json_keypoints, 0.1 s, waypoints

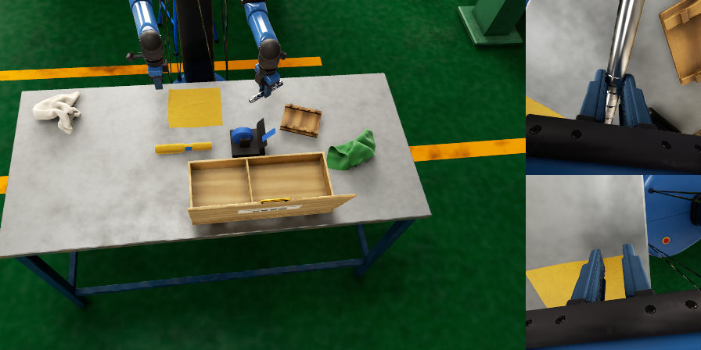R 349 -184 926, 0 0 -100, -100 7 0, 25. L 453 219 946, 1 1 -100, 88 47 1, 20. Base. Camera 1534 -88 2312, -46 15 -88, 18 98 8
{"right": {"points": [348.9, -183.5, 1046.1, 370.8, -185.2, 926.1, 326.4, -182.2, 926.2]}, "left": {"points": [452.3, 218.6, 1066.3, 470.7, 228.7, 946.5, 435.7, 209.9, 946.1]}, "base": [0.0, 0.0, 0.000]}

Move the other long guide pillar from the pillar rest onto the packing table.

{"right": {"points": [348.6, -183.8, 1046.0, 371.0, -185.4, 926.0, 326.6, -181.9, 925.9]}, "left": {"points": [433.3, 159.3, 1065.3, 443.2, 162.4, 945.3, 423.9, 156.3, 945.3]}, "base": [0.0, -0.6, -0.001]}
